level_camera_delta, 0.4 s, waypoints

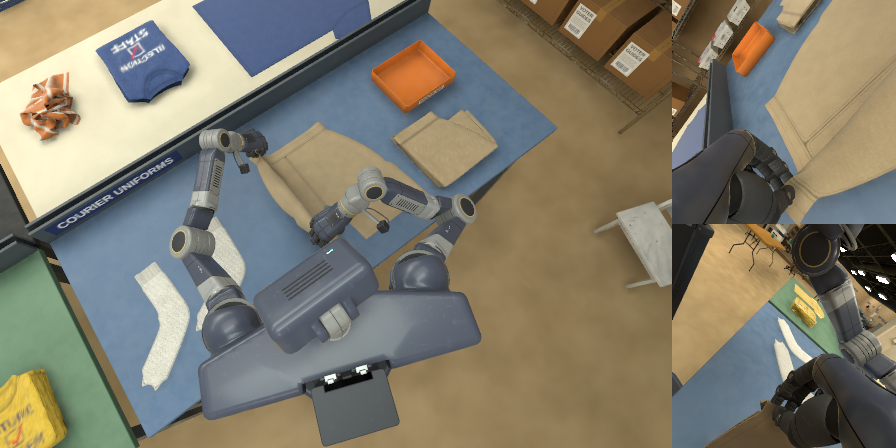R -43 1012 307, -19 98 -7, -79 -19 -58, 0, tips 16 46 122, 24 57 125, 5 56 125, -12 52 122, -28 54 109. L -288 1117 650, -15 98 11, -80 -6 -59, 0, tips 15 -44 122, 19 -60 125, 4 -57 124, -12 -53 122, -27 -54 109. Base. Camera 2016, -1 94 33, 100 1 0

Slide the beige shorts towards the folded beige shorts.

R498500499t503527485i496483492m500492496r500500500l500501500 L498500499500500499500t504475487i501519493m501507496r500499500l500500500 B510476500
